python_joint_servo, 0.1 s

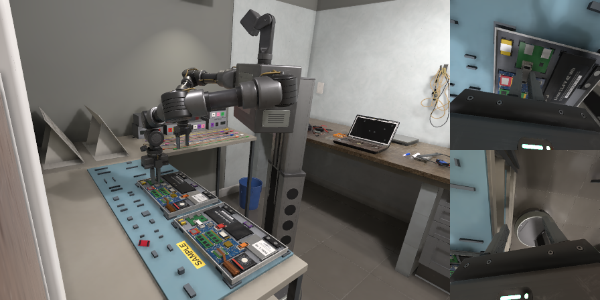R joints 90 53 -117 124 -67 -14 21, 389 -341 97, 0 0 -100, -68 -73 0, 70. L joints 81 -2 -110 69 -68 -2 97, 534 20 46, 0 0 -100, -91 -42 0, 13. Torso joints 823. Base. Camera 475 1141 570, -21 -92 -32, -98 21 5
right.servo_j([1.578, 0.919, -2.047, 2.167, -1.168, -0.253, 0.373])
right.gripper.move(0.070)
left.servo_j([1.412, -0.033, -1.918, 1.202, -1.192, -0.031, 1.689])
left.gripper.move(0.013)
torso.move(0.823)
base.move(0.000, 0.000, 0.000)

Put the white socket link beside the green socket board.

right.servo_j([1.578, 0.919, -2.047, 2.166, -1.168, -0.253, 0.372])
left.servo_j([1.406, -0.035, -1.921, 1.195, -1.186, -0.034, 1.684])
left.gripper.move(0.008)
